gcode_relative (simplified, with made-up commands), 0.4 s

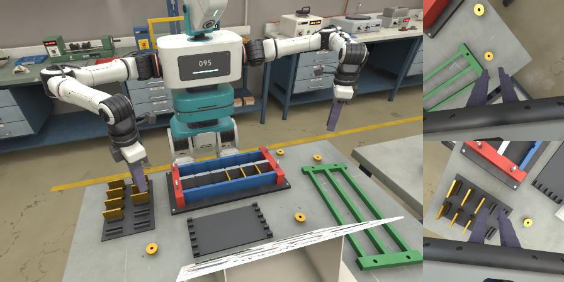R 485 -289 949, 0 1 -100, 91 42 1, 23. L 409 410 983, 0 0 -100, -84 55 0, 23. Base. Camera 1024 -175 1464, -79 17 -59, 24 97 -4

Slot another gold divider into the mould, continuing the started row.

T1 G91 G1 X8.4 Y-82.5 Z-37.0 A0.1 B0.0 C-19.2 S23.3
